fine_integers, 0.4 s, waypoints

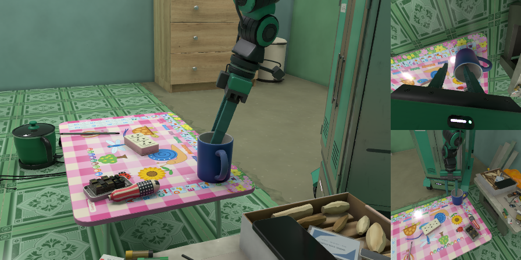R 646 179 380, 29 6 -95, -19 98 0, 50. Camera 522 986 700, 20 -92 -35, -97 -22 3
64572,17884,37994,-2714,28285,403,5045

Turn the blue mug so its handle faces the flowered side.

64639,17883,37606,-2713,28286,405,5045
